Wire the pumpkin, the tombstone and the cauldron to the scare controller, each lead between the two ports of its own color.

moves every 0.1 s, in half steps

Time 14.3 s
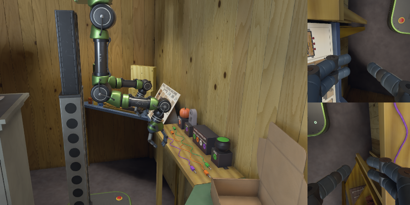C517 R512660579521598505595479521026t500478645i512521647m488521647e434582574 L483660708521598505405521479026t500522645i512479646m488479646e410582680

B501497500
B506489501
B512478503
B518466504
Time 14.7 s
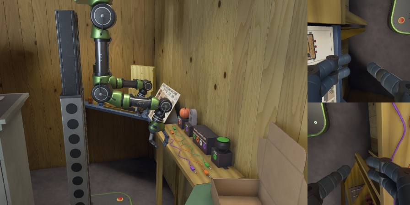C517 R515659577521598504595478522026t500478645i512521647m488521647e437582570 L486660705521598504405521479026t500522645i512479646m488479646e413582676

B522457505
B526450506
B528446506
B529444506
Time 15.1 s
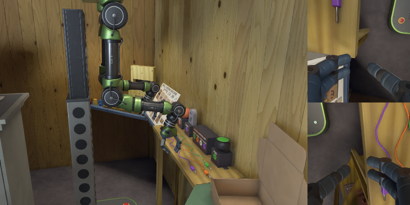C517 R532660559521598505595479523026t500478645i512521647m488521647e454582553 L500660687520598505405521477026t500522645i512479646m488479646e427582658

B528446506
B526451506
B522457505
B518465504
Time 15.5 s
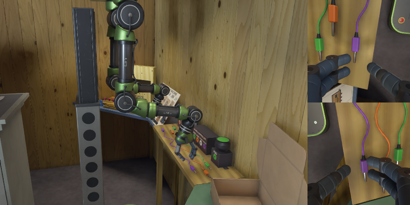C517 R549661542520598506595479525026t500478645i512521647m488521647e471582534 L516660669520598506405521476026t500522645i512479646m488479646e442582639

B513475503
B507487501
hold
hold
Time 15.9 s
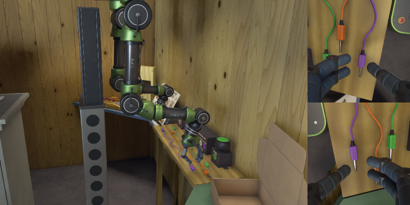C517 R555661536520598506594479525026t500478645i512521647m488521647e476582529 L521660663520598506405521475026t500522645i512479646m488479646e447582633

hold
hold
hold
hold
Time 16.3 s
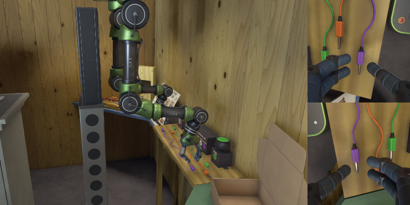C517 R554660538521598505594479525026t500478645i512521647m488521647e476582529 L519660665521598505406521475026t500522645i512479646m488479646e447582634

hold
hold
hold
hold
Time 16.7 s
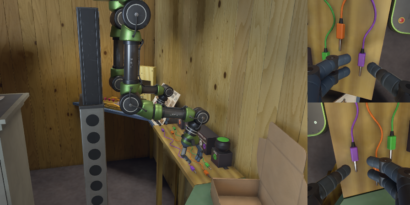C517 R554660537520598505594479525026t500478645i512521647m488521647e476582529 L520660664520598505405521475026t500522645i512479646m488479646e447582633

hold
hold
R500506504499500502500 L502506501499500502500
R499514508498500504500 L503514503498500504500
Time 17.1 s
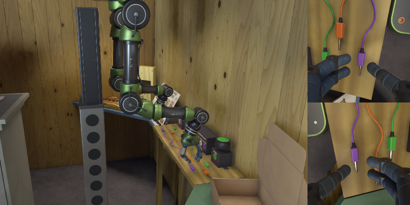C517 R554660537520598505594479525026t500478645i512521647m488521647e476582529 L520660664520598505405521475026t500522645i512479646m488479646e448582633

R498526514498500510500 L503526508498500510500
R499536517496500514500 L503538508496500514500
R500544515497500516500 L503546508495500515500
R500544511495500515500 L502546505495500515500
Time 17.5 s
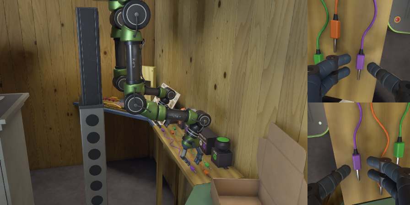C517 R554666540513599503596486526026t500478645i512521647m488521647e483583530 L521666665513599503404514475026t500522645i512479646m488479646e454583636

R500538504496500514500 L501538503497500512500
R499526502498500510500 L500526500498500510500
R498514499 L498514499
hold
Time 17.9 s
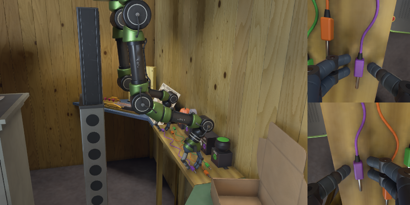C517 R555672541507600502596493526026t500478645i512521647m488521647e489582531 L521672666507600502404507475026t500522645i512479646m488479646e460582639

hold
hold
hold
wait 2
Rt500505500i500495500m500495500 Lt500495500i500504500m500504500
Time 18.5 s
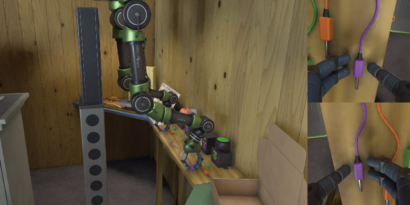C517 R554672541506600502596493526026t500478645i512521647m488521647e489582531 L521672666507600502404507475026t500522645i512479646m488479646e460582639

R498500499 L498500499
Rt500505500i500494500m500494500 Lt500495500i500505500m500505500
Rt500505500i500494500m500494500 Lt500495500i500505500m500505500
Rt500505500i500494500m500494500 Lt500495500i500505500m500505500
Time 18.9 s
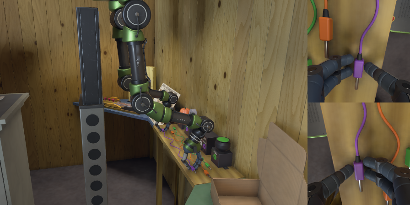C517 R554672540507600502596493526014t500484645i512515647m488515647e489582531 L521672666507600502404507475015t500516645i512484646m488484646e460582639

Rt500505500i500494500m500494500 Lt500495500i500505500m500505500
Rt500504498i500496498m500496498 Lt500499500i500501500m500501500
Rt500513494i500490495m500490495 Lt500491496i500506497m500506497
Rt500521489i500484492m500484492 Lt500483491i500513494m500513494
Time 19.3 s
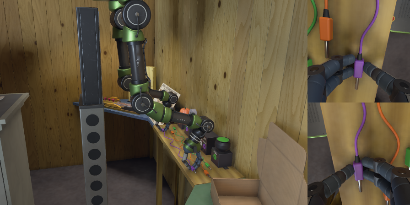C517 R554672540507600502596493526010t500486645i512513647m488513647e489582531 L521672666507600502404507475011t500514645i512486646m488486646e460582639

Rt500522488i500483492m500483492 Lt500477488i500518492m500518492
Rt500522489i500482492m500482492 Lt500479489
hold
Rt500521490
L498498499
R498496499 L498496499
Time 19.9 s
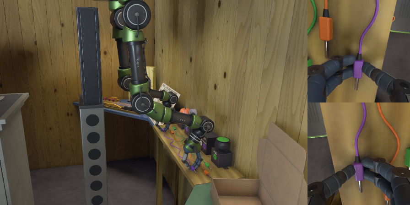C517 R554672540507600502596493526009t500487644i512513646m488513646e489582531 L521672666507600502404507475009t500512644i512486646m488486646e460582639

R498492499 L498492499
R498484504500494500500 L501484498500506500500
R499474506500484500500 L503474497501518498500
R501466513501472498500 L507466494501530498500
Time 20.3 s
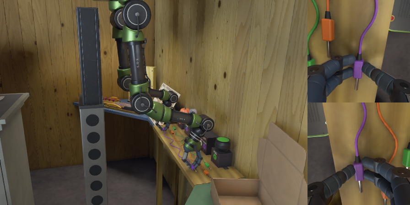C517 R554670541506600502595493529009t500487644i512513646m488513646e488582531 L521670666507600501403507478009t500512644i512486646m488486646e459582638

R504462521502462496500 L511462490501538498500
R504466530502456496500 L515466485500544496500
R505474537502454496500 L519474482500546496500
R507482543502452495500 L524484480500546496500
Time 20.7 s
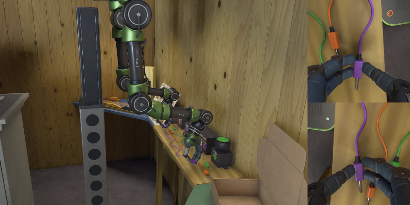C517 R555665545507600504587491548009t500487644i512513646m488513646e486582531 L523665664509600500400509499009t500512644i512486646m488486646e458583637

R508490545504452495500 L527490479501546494500
R508496547504454495500 L529496478499546493500
R509498550504454495500 L528498477499546493500
R509500550504454495500 L529498478498546495500
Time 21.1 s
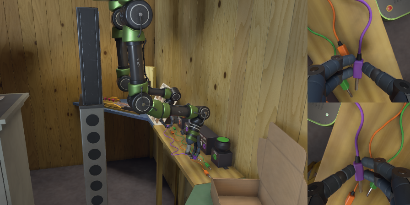C517 R557663554508599509568488572009t500487644i512513646m488513646e487582531 L529663660512599496405513529009t500512644i512486646m488486646e458583637

R509498550506454496500 L528498477498546495500
R510498548506454496500 L529500478496546494500
R510498548506454496500 L528500477496546494500
R510500548506454496500 L529500478496546494500
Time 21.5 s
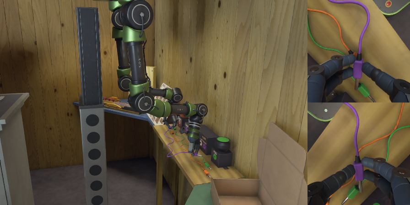C517 R559663562507599514545484588009t500487644i512513646m488513646e489582533 L534663656513599491417516554009t500512644i512486646m488486646e459582637

R510500548508454497500 L530498476496546494500
R510498548507454499500 L530498476496548494500
R509498550507454499500 L529498478496548494500
R510498548505454498500 L529498480495546496500
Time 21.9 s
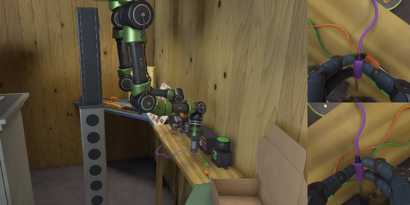C517 R561663571504598520519480596009t500487644i512513646m488513646e491582534 L540663652513598485436520574009t500512644i512486646m488486646e461582637

R508500545505452498500 L527498479495546496500
R509498539504452500500 L523498482497546497500
R507498534504454500500 L520500485497546497500
R505498524504458500500 L516500488496542498500t500481491i500518492m500518492
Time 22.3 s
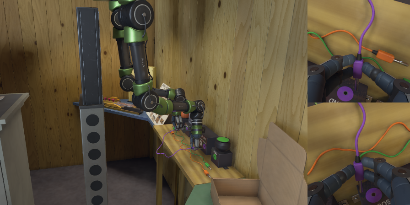C517 R563663578498597523491477597009t500487644i512513646m488513646e493582537 L544663648510597479459523589009t500512644i512486646m488486646e463582637

R501500518504466500500 L510498491498534499500
R500498511503476499500 L507498494498524499500
R500498504
hold
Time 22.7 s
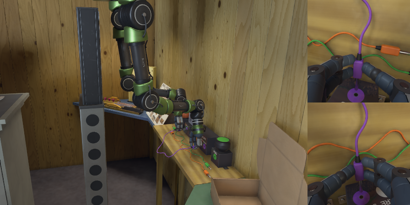C517 R563663581494597524476476594009t500487644i512513646m488513646e494582537 L546663647506597477475524594009t500512644i512486646m488486646e464582637

L498498499
R498500499500500500500
hold
R500498500
R504498500 L503498503500502500500
R509498500499498502500 L507498505
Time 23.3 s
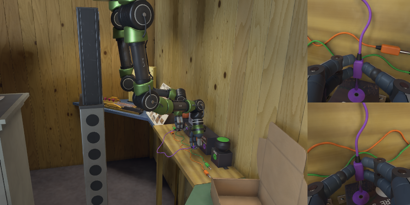C517 R563663581494597524475476594009t500487644i512513646m488513646e494582537 L546663647506597476475524594009t500512644i512486646m488486646e464582637

R513498501 L510498507
R514498502 L511498505
R514498502 L514498504
R514498502 L515498505
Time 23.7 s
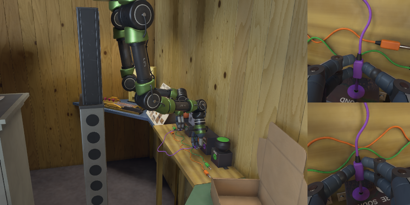C517 R566663581493597523475476594009t500487644i512513646m488513646e496581539 L548663648506597476476524594009t500512644i512486646m488486646e466582637

R518498504 L520498504
R524498506t500520490 L522498505
R527498508 L525498507
R529500508 L531498509
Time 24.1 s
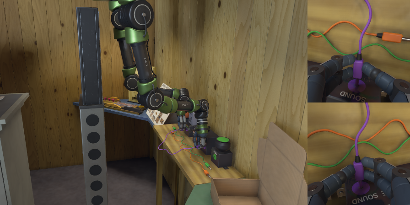C517 R569663582493597523475476594009t500487644i512513646m488513646e500580541 L552663649506597476476524594009t500512644i512486646m488486646e470581638

R535498511 L535498509
R535500509 L535498509
R537496510 L535496509
R531498509 L530498507
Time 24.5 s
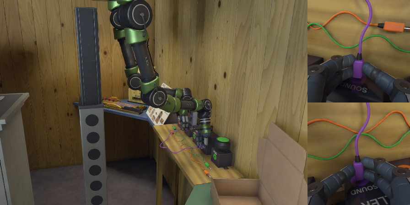C517 R574663583492597523475476594009t500487644i512513646m488513646e504579543 L556663650505597476476524594009t500512644i512486646m488486646e475580639

R523498508 L522498505
L522498505t500479490i500517493m500517493
hold
R521498507501502498500
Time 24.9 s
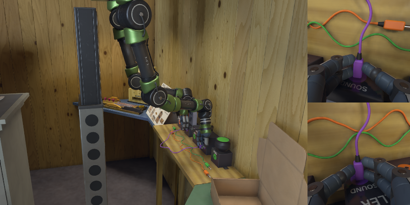C517 R574663583492597523474476594009t500487644i512513646m488513646e505579544 L556663650505597476476524594009t500512644i512486646m488486646e477580639

hold
hold
R515498505 L514498502
R507498503 L506498501
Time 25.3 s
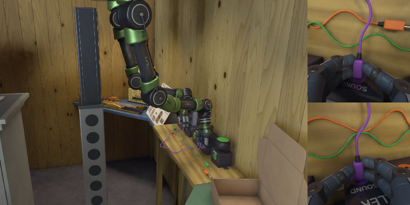C517 R574663583493597523474476594009t500487644i512513646m488513646e505579543 L556663650505597476476524594009t500512644i512486646m488486646e476580639

R504498502 L503498499
R502498501 L501498498501500498500
R502498501 L501498498
R502498501
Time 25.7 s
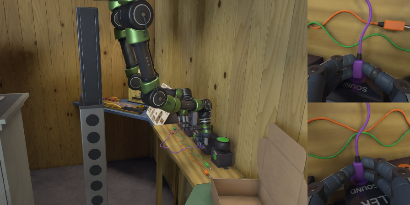C517 R574663583493597523474476594009t500487644i512513646m488513646e503579543 L556663650506597476476524594009t500512644i512486646m488486646e475580638

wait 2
R502500501t500511496i500491497m500491497 L500498500t500489495i500509497m500509497
R500500500500500500500t500499500i500499500m500499500 L498498499t500500499i500501500m500501500
R496496500t500498500i500501500m500501500 L496496498t500502500i500499500m500499500
R493490497499502502500t500497500i500502500m500502500 L493490497500498500500t500502500i500497500m500497500
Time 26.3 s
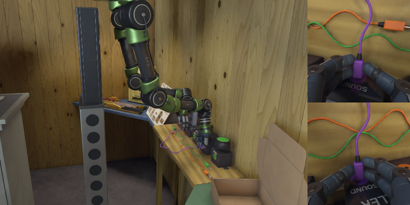C517 R574663583493597523474476594011t500486645i512514647m488514647e503579542 L556663650506597476476524594012t500514645i512485647m488486647e474581638

R481482487499512502500t500497500i500503500m500504500 L480482496500488500500t500503500i500496500m500496500
R470472478500524500500t500495500i500507499m500507499 L467474494500478500500t500505500i500495500m500495500
R461468465500534500500i500506499 L454468491502468501500t500506500
R458468457498542499500t500496501i500504500m500503500 L449468491502460501500t500505501
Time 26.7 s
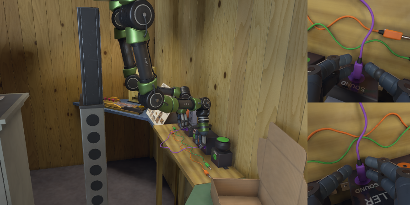C517 R570659580496597524485476596022t500480645i512519646m488520646e498581539 L552659650508597478466524591022t500519645i512480647m488481647e469582638

R464474447498546499500 L450474493502456501500
R475480443498548499500 L457482499500454500500i500499500m500499500
R488490438499548502500 L471488502500454500500
R497496437499546502500 L478494506499454502500
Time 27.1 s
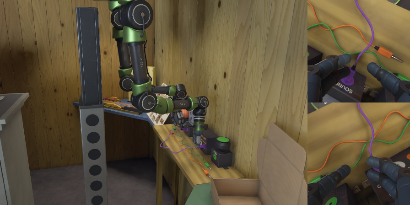C517 R565655571503597523512477596026t500478646i512521647m488521647e491582534 L544655649514597481443524579026t500522646i512479647m488479647e462582637

R503498438497546501500 L484498506499454502500
R505498439498546499500 L483500508501454503500
R505498439498548499500 L486500507502454501500
R505498439498548499500 L485498509502454501500
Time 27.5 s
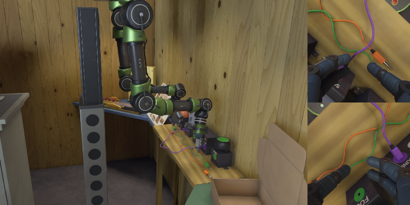C517 R566655560508597521539477589026t500478646i512521647m488521647e489582532 L542655651518597486423523560026t500522646i512479647m488479647e461582637

R505498439497548501500 L486498507500454500500
R507500440497546501500 L488498508499454502500
R507500440497546501500 L488500508499454502500
R507500440497546501500 L488500508501454503500
